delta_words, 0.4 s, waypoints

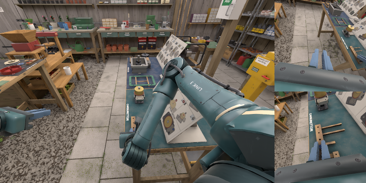R -17 480 313, -4 61 79, 100 0 5, 9. L -355 322 290, 22 57 79, 96 0 -27, 12. Base. Camera 514, 0 61 79, 100 0 0

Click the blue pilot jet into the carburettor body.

R right 7 up 31 away 37 tipnear 1 cw 5 close 9 L right 0 tipaway 0 B500500500
